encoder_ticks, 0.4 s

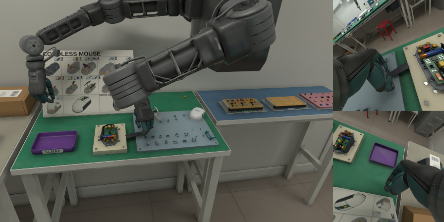R joints 85 19 -110 51 111 -67 -44, 622 -168 114, -21 -42 -88, 23 85 -46, 0, tips 16 38 123, 17 55 124, 6 43 73, -10 40 65. L joints 65 0 -110 94 77 -102 -151, 269 -21 21, 3 -7 -100, 28 -96 8, 14, tips 17 -26 106, 17 -68 107, 6 -43 74, -10 -41 66. Torso joints 422. Base. Camera 355 782 587, -20 -84 -50, -98 20 5
3015,2264,796,2630,3308,1289,1542,0,16,38,123,17,55,124,6,43,73,-10,40,65,2782,2048,792,3123,2925,883,330,14,17,-26,106,17,-68,107,6,-43,74,-10,-41,66,422,0,0,2048

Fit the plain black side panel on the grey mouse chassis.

3014,2264,796,2629,3308,1289,1541,3,15,34,125,16,60,126,7,43,75,-10,40,67,2778,2055,787,3117,2913,900,319,15,17,-26,106,17,-68,108,6,-44,74,-10,-41,66,422,0,0,2048
